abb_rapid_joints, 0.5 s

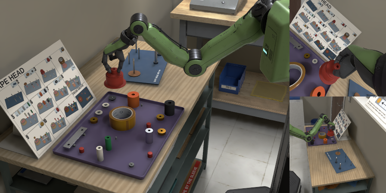R joints 44 12 91 -99 14, 648 -263 174, 0 0 -100, 94 -33 0, 19, tips 15 29 124, 25 63 125, 6 63 125, -10 43 56. Torso joints 687. Base. Camera 671 1121 918, -9 -84 -54, -99 12 -2
MoveAbsJ [43.9,11.5,90.8,-99.2,13.9], vmax, fine, tool0;
g_MoveTo 18.9;
Set_thumb [15.1,29.2,124.3];
Set_index [24.8,62.9,125.4];
Set_middle [6.4,63.4,125.1];
Set_ring [-10.1,42.7,55.9];
Set_torso [687.5];
Set_base [0.0,0.0,0.0];

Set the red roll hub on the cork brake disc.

MoveAbsJ [40.5,23.3,93.9,-103.8,30.1], vmax, fine, tool0;
g_MoveTo 4.0;
Set_thumb [17.9,54.4,115.3];
Set_index [22.1,49.3,120.7];
Set_middle [5.8,51.6,120.1];
Set_ring [-10.1,42.7,55.8];
